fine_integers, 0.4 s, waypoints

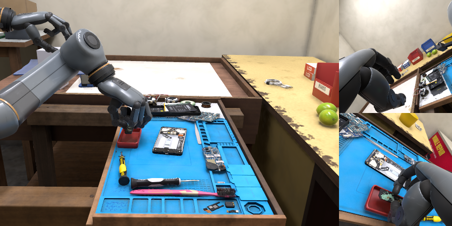R 661 -60 35, 1 0 -100, 80 -60 1, 5, tips 17 30 108, 25 58 109, 6 45 63, -14 42 57. L 541 215 203, 63 -10 -77, -76 13 -64, 30, tips 16 -23 123, 26 -70 125, 6 -70 125, -13 -40 66. Camera 451 -746 353, 39 85 -36, 91 -40 3
66069,-5972,3458,28102,13943,106,462,1677,3014,10800,2489,5750,10901,560,4500,6350,-1352,4239,5653,54059,21470,20347,-16815,19842,-7151,3046,1646,-2325,12306,2564,-7035,12507,560,-7006,12476,-1311,-4021,6643

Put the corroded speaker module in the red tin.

66194,-5919,2533,28090,13978,111,0,1816,4072,10358,2389,4839,10376,560,4456,6375,-1341,4243,5645,54075,21474,20343,-16816,19844,-7155,3111,1651,-2302,12308,2598,-7037,12506,560,-7010,12503,-1317,-4020,6622
